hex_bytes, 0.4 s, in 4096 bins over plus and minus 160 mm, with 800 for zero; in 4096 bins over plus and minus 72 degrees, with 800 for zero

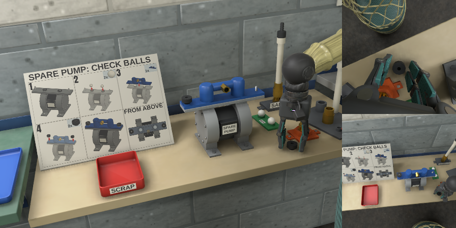R 322 580 915, 1 100 0, -90 1 44, 46. Camera 1406, -3 45 89, 100 8 0

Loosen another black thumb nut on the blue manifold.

8218156BE7FE802812975
